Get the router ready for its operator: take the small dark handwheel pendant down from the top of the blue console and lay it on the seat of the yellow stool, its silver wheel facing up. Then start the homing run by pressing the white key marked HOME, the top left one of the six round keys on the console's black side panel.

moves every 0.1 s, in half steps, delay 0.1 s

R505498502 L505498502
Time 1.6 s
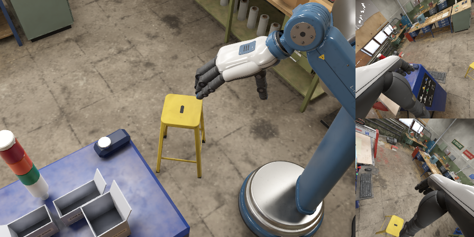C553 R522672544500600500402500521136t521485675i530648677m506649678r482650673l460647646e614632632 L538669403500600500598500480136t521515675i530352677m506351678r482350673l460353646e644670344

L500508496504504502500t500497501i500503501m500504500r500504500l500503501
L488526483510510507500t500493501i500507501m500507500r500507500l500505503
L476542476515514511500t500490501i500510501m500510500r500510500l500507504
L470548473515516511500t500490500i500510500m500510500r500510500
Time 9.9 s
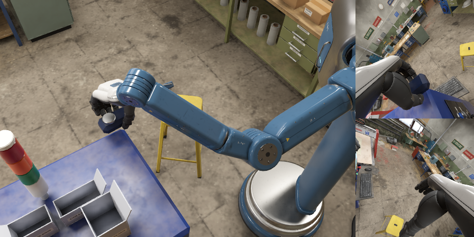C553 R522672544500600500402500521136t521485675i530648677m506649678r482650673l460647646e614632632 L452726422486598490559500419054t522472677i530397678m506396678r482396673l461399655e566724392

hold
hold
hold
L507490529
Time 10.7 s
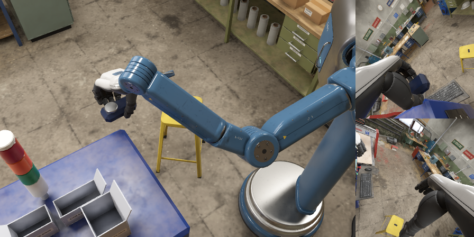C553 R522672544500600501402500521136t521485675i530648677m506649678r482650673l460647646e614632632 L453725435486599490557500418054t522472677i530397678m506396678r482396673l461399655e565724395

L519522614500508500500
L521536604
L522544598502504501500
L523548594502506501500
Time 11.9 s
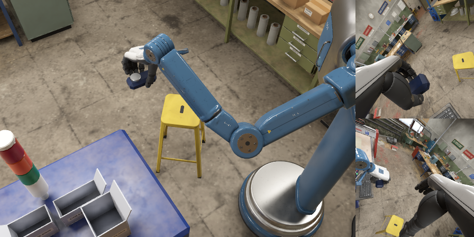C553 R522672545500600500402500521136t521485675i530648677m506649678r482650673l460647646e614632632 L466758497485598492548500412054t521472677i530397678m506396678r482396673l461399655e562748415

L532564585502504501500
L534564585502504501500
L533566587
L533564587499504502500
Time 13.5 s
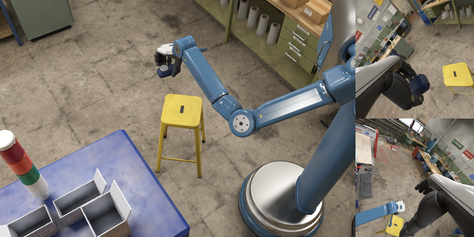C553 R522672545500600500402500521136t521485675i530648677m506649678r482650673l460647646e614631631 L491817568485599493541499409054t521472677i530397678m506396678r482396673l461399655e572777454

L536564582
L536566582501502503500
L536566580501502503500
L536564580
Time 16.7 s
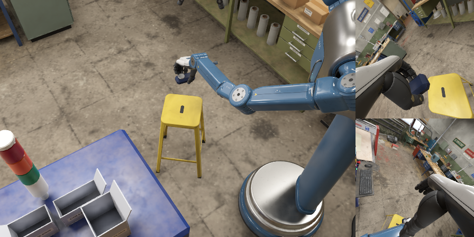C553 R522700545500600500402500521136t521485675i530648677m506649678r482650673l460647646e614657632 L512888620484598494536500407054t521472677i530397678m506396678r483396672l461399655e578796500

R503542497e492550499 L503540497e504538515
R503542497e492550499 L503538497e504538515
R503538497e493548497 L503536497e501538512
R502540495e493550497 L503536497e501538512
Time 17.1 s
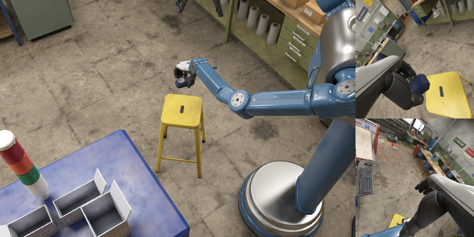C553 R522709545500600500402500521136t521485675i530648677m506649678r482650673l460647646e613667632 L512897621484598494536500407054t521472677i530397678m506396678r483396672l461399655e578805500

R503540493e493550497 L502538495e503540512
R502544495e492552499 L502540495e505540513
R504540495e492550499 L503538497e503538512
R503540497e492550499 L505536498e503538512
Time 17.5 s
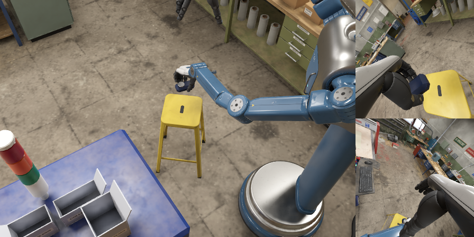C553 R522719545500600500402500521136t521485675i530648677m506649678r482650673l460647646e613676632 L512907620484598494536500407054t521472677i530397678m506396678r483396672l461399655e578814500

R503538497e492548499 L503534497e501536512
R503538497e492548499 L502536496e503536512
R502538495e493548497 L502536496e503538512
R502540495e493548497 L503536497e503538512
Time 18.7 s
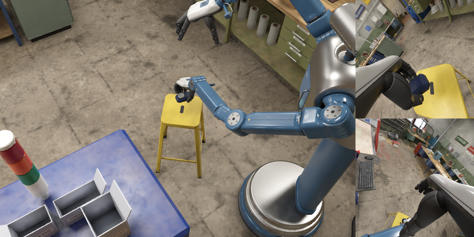C553 R522745545500600500402500521136t521485675i530648677m506649678r482650673l460647646e613703631 L512933621484598494536500407054t521472677i530397678m506396678r483396672l461399655e578841500

R503544497e494550499 L502540496e504540511
R503542497e494550499 L502538496e504540511
R503542497e492550499 L503538497e504538511
R502538495e492548499 L503536497e502538510
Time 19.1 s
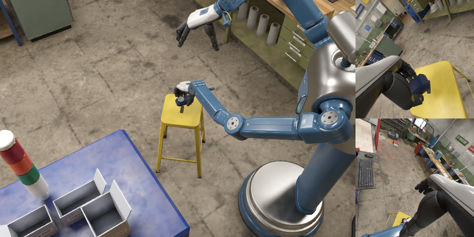C553 R522755545500600500402500521136t521485675i530648677m506649678r482650673l460647646e613712632 L512943620484598494536500407054t521472677i530397678m506396678r483396672l461399655e578850500

R502538495e493548497 L503534497e502538510
R502536495e495548498 L503534497e502538510
R503534497e495546498 L502530496e500538509
R503528497e495544496 L502526496e499534506
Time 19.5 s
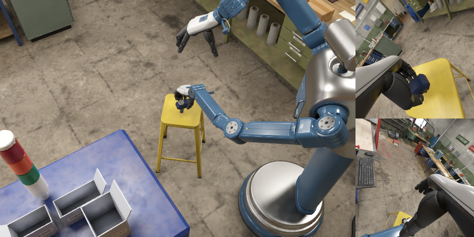C553 R522763545500600500402500521136t521485675i530648677m506649678r482650673l460647646e613721631 L513951620484598494536500407054t521472677i530397678m506396678r483396672l461399655e578859500

R503520497e495534498 L503518499e499526508
R502514495e495524498 L503510497e501514512
Re492514499 L503502497e503504512
R504502495
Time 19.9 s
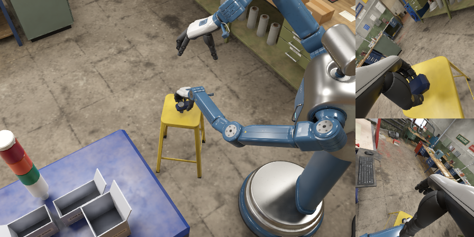C553 R522767545500600500402500521136t521485675i530648677m506649678r482650673l460647646e614727631 L512955620484598494536500407054t521472677i530397678m506396678r483396672l461399655e577865499

hold
hold
hold
L503520499e503490523
L503544499e506482536
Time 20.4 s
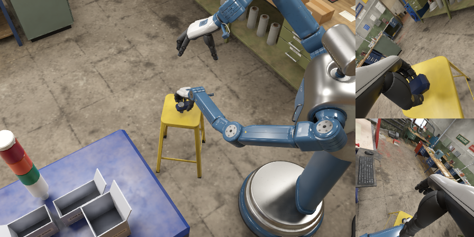C553 R522767545500600500402500521136t521485675i530648677m506649678r482650673l460647646e614727631 L513956620484598494536500407054t521472677i530397678m506396678r483396672l461399655e578866499

L502552496e512484543
L500542496e519494539
L503530497e521502536
L504522495
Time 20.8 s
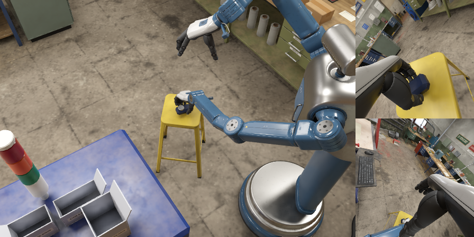C553 R522767545500600500402500521136t521485675i530648677m506649678r482650673l460647646e614727631 L512966621484598494536500407054t521472677i530397678m506396678r483396672l461399655e579863506

L504518495
L504516495
L504508495
hold
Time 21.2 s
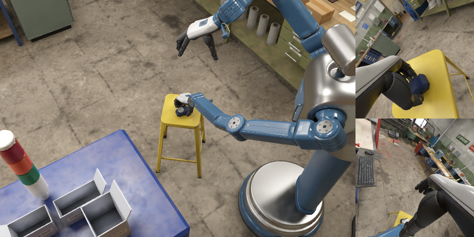C553 R522767545500600500402500521136t521485675i530648677m506649678r482650673l460647646e614727631 L512971620484599494536500407054t521472677i530397678m506397678r483396672l461399655e582864509

hold
hold
L504504495t501478496i499512498m500507498r500503500
Lt500493499i500504499m500502499r500501500
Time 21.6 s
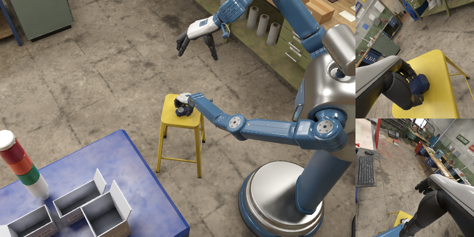C553 R522768545500600500402500521136t521485675i530648677m506649678r482650673l460647646e613727631 L512971621484598494536500407054t521472677i530397678m506397678r483396672l461399655e583864510

Lt500501500i500499500m500499500r500499500
L505504494l500499500
Li500499500m500499500r500499500l500498500
Lt501500500i500499500m500499500r500498500
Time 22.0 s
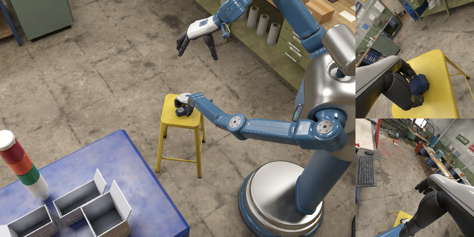C553 R522768545500600500402500521136t521485675i530648677m506649678r482650673l460647646e613727631 L512971621484598494536500407058t521475677i529396678m506395678r483395673l461399655e583864510

Lt500502500i500496500m500497500r500496500l500496500
Lt500505500i500492500m500494500r500493500l500491500
Lt500508500i500487500m500491500r500491500l500486500
Lt500508500i501484500m500490500r500490500l501490500
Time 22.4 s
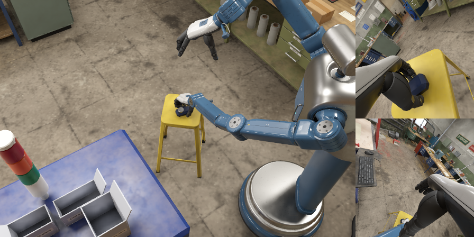C553 R522767545500600500402500521136t521485675i530648677m506649678r482650673l460647646e614727631 L512971621483598494536500407063t521477677i529393678m506392678r483391673l461393655e583864510

Li501487500m500494500r500494500l501493500
Li501492500l500495500
L504492495t501500500
L504476495i500499500
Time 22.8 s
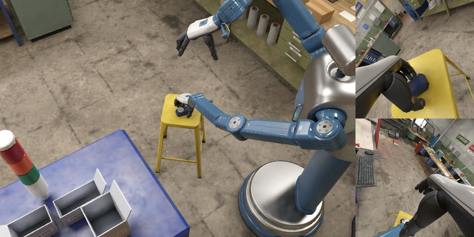C553 R522768545500600500402500521136t521485675i530648677m506649678r482650673l460647646e614727631 L512972620483598494536500407083t521485677i530378678m506383678r483382673l461380655e583864510

R502498496 L502454495i500503500
L499430487498496499500i499506500
L496416474495494498500
L492412459492492499500i500503500e451470447
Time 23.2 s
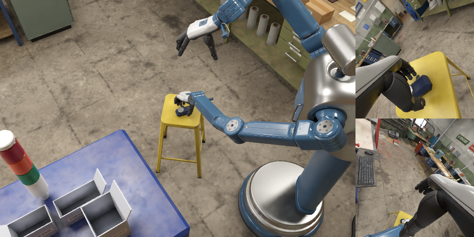C553 R522768545500600500402500521136t521485675i530648677m506649678r482650673l460647646e613727631 L512964620483598493537500407082t522484677i530379678m506383678r483382673l461379655e578864503

L489418447491490500500e455470445
L488432444493490501500i500501500e464476449
L493446453493490501500
L498470471
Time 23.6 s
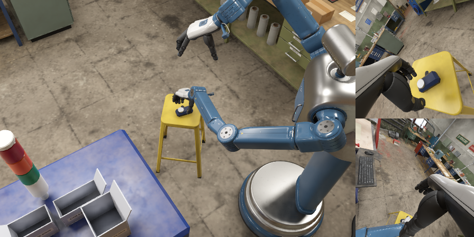C553 R522767545500600500402500521136t521485675i530648677m506649678r482650673l460647646e614727631 L510948610482598488543497410080t522484677i530382678m506383678r483382673l461379655e568859488

L500488489
hold
hold
hold
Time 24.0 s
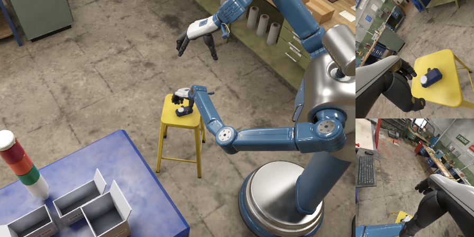C553 R522768545500600500402500521136t521485675i530648677m506649678r482650673l460647646e614727631 L509944607482597486545495411080t522484677i530383678m506383678r483382673l461379655e566857486

hold
L501496494
L499498493
L497498492
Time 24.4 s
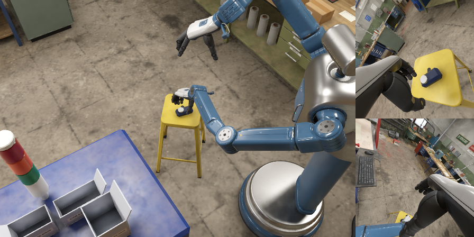C553 R522768545500600500402500521136t521485675i530648677m506649678r482650673l460647646e614727631 L509944606483597485545495411080t522484677i530383678m506383678r483382673l461379655e566857486

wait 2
L503498497
hold
Lt504498500i500496500m500499500
Lt539477499i501483499m500487502r499495501
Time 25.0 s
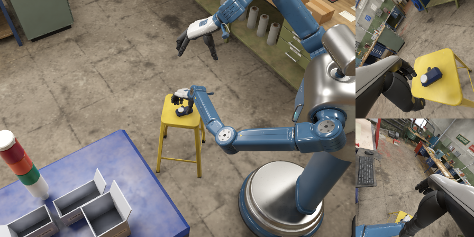C553 R522768545500600500402500521136t521485675i530648677m506649678r482650673l460647646e614727631 L509944606483597485545495411080t522484677i530383678m506383678r483382673l461379655e566857485

Lt570444482i505443484m500454500r498472499l497491497
Lt569415457i507429469m500426486r495442488l492478492
Lt528404438i506448471m501423469r495436477l486458476
Lt484423447i503476481m501451469r496453475l487460472
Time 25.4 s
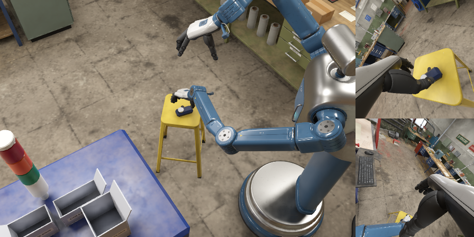C553 R522768545500600500402500521136t521485675i530648677m506649678r482650673l460647646e614727631 L509944606483597485545495411079t594430659i534327663m506333677r480349671l457368652e566857485

Lt478457468i501488489r498478484l492475479
Lt491488491i499496497m500499499r499489490
Lt500509507i492526521m499523517r499502502l499497496
Lt493530519i487573540m499597528r502558526l502523516
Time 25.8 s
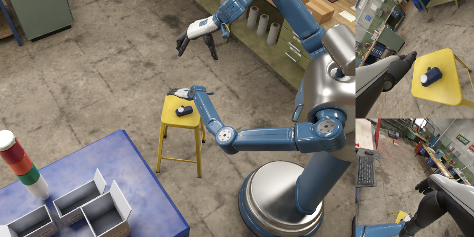C553 R522768545500600500402500521136t521485675i530648677m506649678r482650673l460647646e614727631 L509944606483597485545495411041t584355605i537299642m506285648r476301645l444329625e566857485

Lt477548518i489610532m501639482r507623504l512578521
Lt459559503i496600509m503613442r510625450l522610482
Lt460550491i501557496m502549441r507570428l518583444
Lt473531490i501517496r503518451l516532445
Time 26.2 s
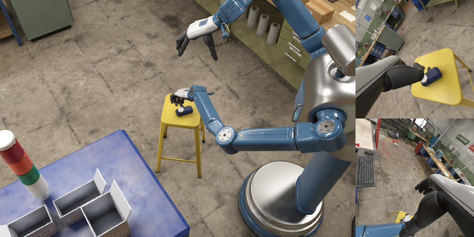C553 R522768545500600500402500521136t521485675i530648677m506649678r482650673l460647646e614727631 L509944606483597485545494411000t560404625i523411682m507429639r483425645l453414641e566857485

Lt486515494i500501500
Lt489508496i499497501m501500492r500501494l501500493
L500484489499498502500t492504496i499497500
L497460472497494507500t498502498
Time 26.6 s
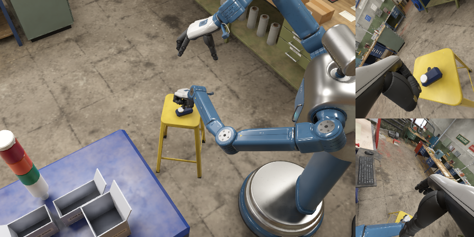C553 R522768545500600500402500521136t521485675i530648677m506649678r482650673l460647646e614727631 L509944606483597485545495411000t534437618i524432677m508438611r486443596l468446586e566857485

L494438449496492514500t497501497i500498500
L494428430495488515500i500503499
L493426413496486518500i500503499e473478424
L493426409495486520500i500503500
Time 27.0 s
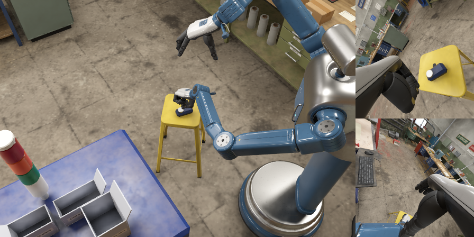C553 R522768545500600500402500521136t521485675i530648677m506649678r482650673l460647646e614727631 L507934596475595482551497414000t531438615i525432676m509438606r486443594l468445585e562855474

L496430406495486522500
L496432406495486522500i500501500
L497436404496486524500i500498501
L497436404496488524500e493480427
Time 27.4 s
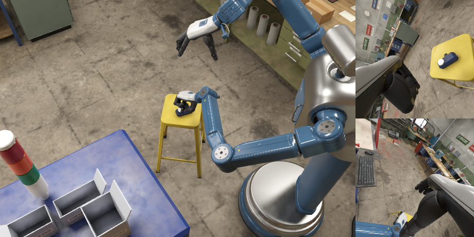C553 R522768545500600500402500521136t521485675i530648677m506649678r482650673l460647646e614728631 L505919577462590479559506419000t530438614i525435676m509438606r486443594l468445585e559852455

L500438403497488525500e497480424
L501438402497486525500e502484427
L503444401497486525500e508490429
L502442402498488528500e511488428
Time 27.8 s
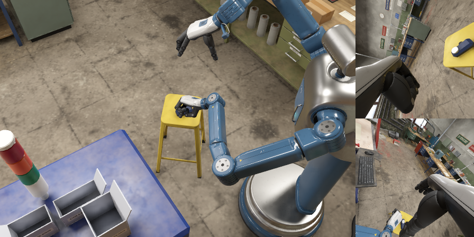C553 R522768545500600500402500521136t521485675i530648677m506649678r482650673l460647646e614727631 L504905557448582476563518425000t530438614i525432677m509438606r486443594l468445585e559850437

L503442401498488528500e513488427
L503442401499488526500e516488426
L505444401501488527500e520488426
L506444400501488527500e523486425
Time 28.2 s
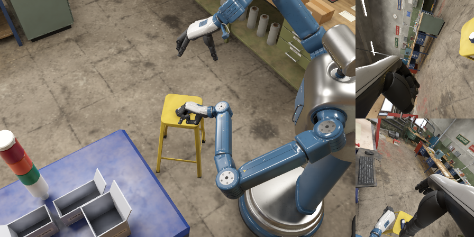C553 R522768544500600500402500521136t521485675i530648677m506649678r482650673l460647646e614728631 L504892536435571473564532430000t530438614i525432677m509438606r486443594l468445585e562847419

L506444400501488527500e527484426
L506444400501488527500e529484425
L505442401501488527500e533484427
L508444400504490526500e537480427
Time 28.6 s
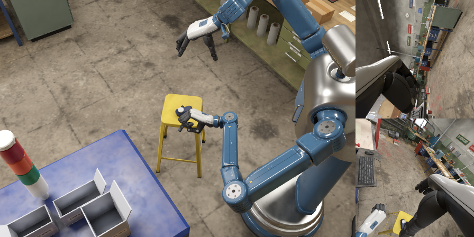C553 R522768544500600500402500521136t521485675i530648677m506649678r482650673l460647646e613727631 L504880515424558470561546436000t530438614i525432677m509438606r486443594l468445585e568844402

L507444402504490526500e540478426
L508446400504490526500e544476428
L508444400504490526500e547476429
L509442401505490524500e551474431
